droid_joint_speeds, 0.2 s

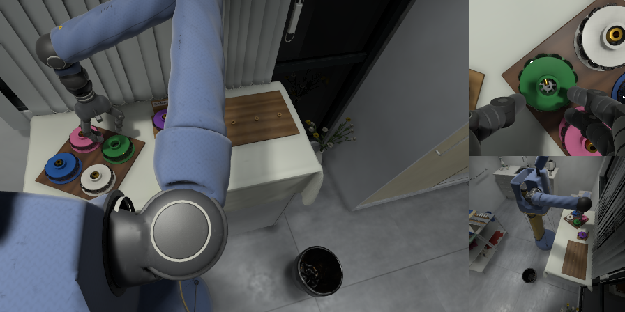R joints 104 11 -115 111 -68 8 75, 614 55 1045, -6 -6 -100, -38 92 -3, 50, tips 0 -38 177, 15 35 178, -15 34 178. Torso joints 859. Base. Camera -48 -267 1908, 50 -14 -86, -16 -99 7

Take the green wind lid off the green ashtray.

[-0.16, -0.02, -0.13, -0.04, 0.10, -0.18, -0.02, 0.72, 0.000, 0.019, 0.004, 0.000, 0.015, -0.001, 0.000, 0.018, 0.004, 0.006, 0.000, 0.000, 0.00]
